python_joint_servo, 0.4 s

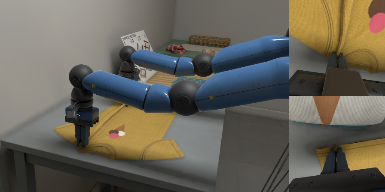R joints -4 60 37 0 -97 -87, 732 -175 15, 1 0 -100, -100 0 -1, 8. L joints -1 60 39 0 -98 -90, 731 209 14, 1 0 -100, -100 0 -1, 8. Torso joints 513. Base. Camera 314 917 480, 27 -90 -34, -95 -31 6
right.servo_j([-0.064, 1.055, 0.651, -0.004, -1.699, -1.511])
right.gripper.move(0.008)
left.servo_j([-0.010, 1.041, 0.678, 0.001, -1.716, -1.562])
left.gripper.move(0.008)
torso.move(0.513)
base.move(0.000, 0.000, 0.000)

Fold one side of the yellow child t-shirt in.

right.servo_j([-0.063, 1.048, 0.635, -0.002, -1.678, -1.511])
left.servo_j([-0.010, 1.029, 0.673, 0.001, -1.697, -1.562])
torso.move(0.530)
